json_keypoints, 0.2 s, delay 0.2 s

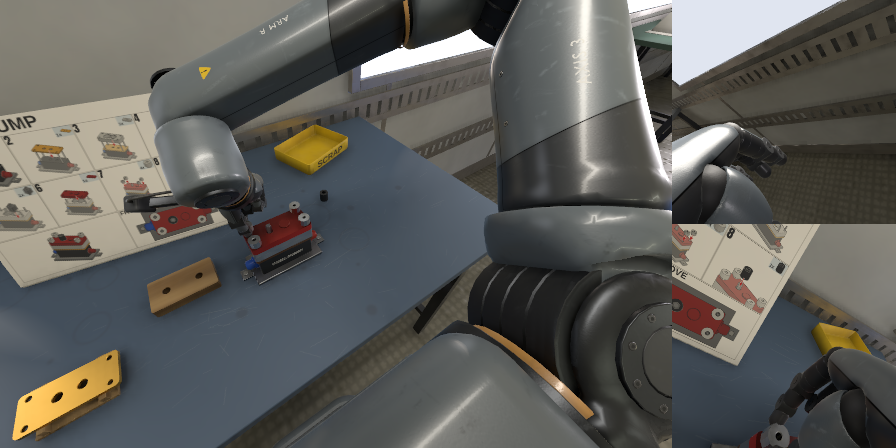R 469 -63 937, -1 0 -100, 92 -38 -1, 6, tips 16 30 123, 25 60 124, 6 45 64, -14 43 57. L 312 567 1011, 0 1 -100, -70 -71 -1, 96, tips 17 13 122, 29 -106 123, 6 -107 125, -18 -107 121. Base. Camera 117 -40 1285, 57 -35 -74, -52 -85 0
{"right": {"points": [470.8, -63.2, 1057.5, 457.4, -57.9, 937.7, 481.4, -67.8, 937.3], "thumb": [16.1, 30.1, 122.8], "index": [24.7, 60.3, 123.9], "middle": [5.6, 44.7, 63.8], "ring": [-13.5, 42.7, 56.6]}, "left": {"points": [312.2, 566.1, 1130.7, 271.7, 525.7, 1010.3, 353.1, 608.4, 1011.1], "thumb": [16.9, 12.7, 122.0], "index": [29.1, -106.0, 123.5], "middle": [5.6, -106.9, 124.6], "ring": [-18.0, -107.0, 121.0]}, "base": [0.0, 0.0, 0.000]}

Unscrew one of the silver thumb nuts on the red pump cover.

{"right": {"points": [472.5, -62.9, 1057.7, 462.5, -67.1, 937.8, 480.5, -58.4, 937.6], "thumb": [20.6, 53.7, 113.9], "index": [22.8, 38.6, 114.1], "middle": [5.6, 44.8, 63.7], "ring": [-13.4, 42.7, 56.5]}, "left": {"points": [312.3, 565.3, 1131.1, 271.9, 525.0, 1010.6, 353.2, 607.8, 1011.6]}}
